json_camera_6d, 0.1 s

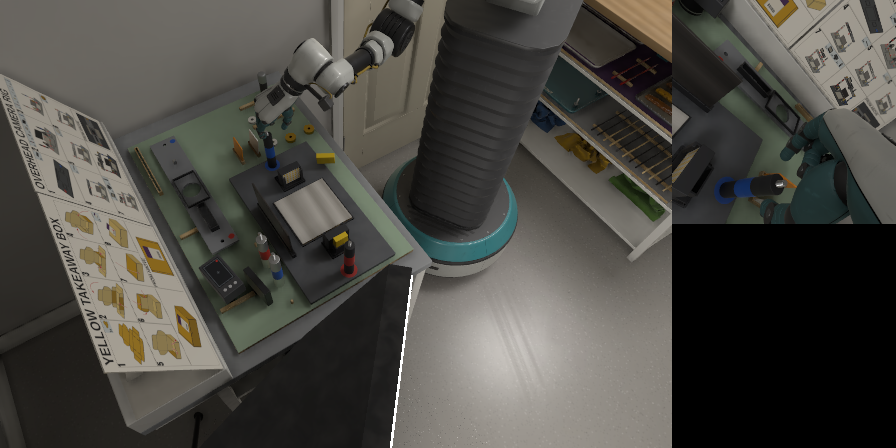R -156 -236 1275, -10 37 92, -85 45 -27, 27, tips 15 18 124, 15 76 125, 6 43 74, -10 41 64, -22 40 58. Base. Camera 1948, -1 -53 -85
{"arm": {"position": [-0.156, -0.236, 1.275], "rotation": [0.513, 0.816, -0.268, -0.852, 0.447, -0.272], "gripper": 0.027, "thumb": [0.015, 0.018, 0.124], "index": [0.015, 0.076, 0.125], "middle": [0.006, 0.043, 0.074], "ring": [-0.010, 0.041, 0.064], "little": [-0.022, 0.040, 0.058]}, "base": [0.000, 0.000, 0.000]}

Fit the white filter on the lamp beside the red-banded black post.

{"arm": {"position": [-0.157, -0.237, 1.274], "rotation": [0.513, 0.813, -0.274, -0.853, 0.447, -0.271], "gripper": 0.027, "thumb": [0.015, 0.018, 0.124], "index": [0.015, 0.077, 0.125], "middle": [0.006, 0.043, 0.075], "ring": [-0.010, 0.041, 0.066], "little": [-0.021, 0.040, 0.058]}, "base": [0.000, 0.000, 0.000]}
